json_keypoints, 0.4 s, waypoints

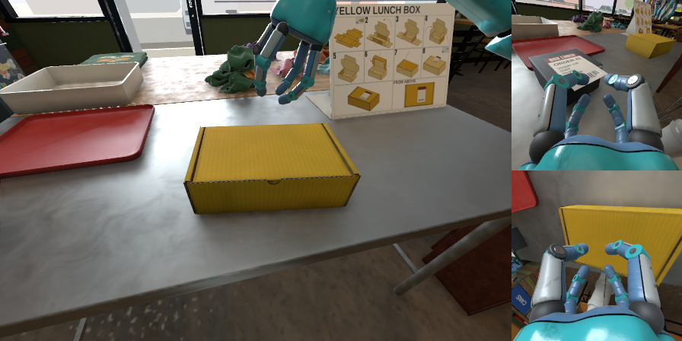R 480 -26 176, -2 37 -93, -66 -70 -27, 36, tips 0 -25 123, 25 0 123, 0 25 123, -25 0 123. L 221 526 80, 83 -53 -14, -24 -58 78, 34, tips 0 23 123, 24 0 123, 0 -24 123, -24 0 123. Base. Head 0 42. Camera 159 0 289, 74 0 -67, 0 -100 0
{"right": {"points": [482.4, -70.4, 287.8, 498.6, -5.9, 184.0, 461.4, -45.4, 168.9], "thumb": [0.0, -25.1, 123.3], "index": [25.0, 0.0, 122.6], "middle": [0.0, 24.6, 123.0], "ring": [-24.9, 0.0, 122.6]}, "left": {"points": [121.0, 589.9, 96.0, 214.5, 510.2, 100.7, 227.7, 541.2, 58.9], "thumb": [0.0, 23.5, 122.8], "index": [23.6, 0.0, 122.6], "middle": [0.0, -23.6, 122.6], "ring": [-23.6, 0.0, 122.6]}, "base": [0.0, 0.0, 0.000], "head": [0.002, 0.734]}

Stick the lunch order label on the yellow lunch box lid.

{"right": {"points": [482.7, -70.4, 287.5, 499.1, -5.8, 183.8, 461.6, -45.8, 168.5], "thumb": [0.0, -25.3, 122.6], "index": [25.4, 0.0, 122.7], "middle": [0.0, 25.2, 122.9], "ring": [-25.3, 0.0, 122.7]}, "left": {"points": [152.3, 581.8, 89.0, 249.1, 508.3, 87.5, 257.9, 530.5, 57.9], "thumb": [0.0, 18.0, 121.3], "index": [16.4, 0.0, 120.5], "middle": [0.0, -16.4, 120.6], "ring": [-16.4, 0.0, 120.5]}, "base": [-0.1, 0.0, 0.000]}
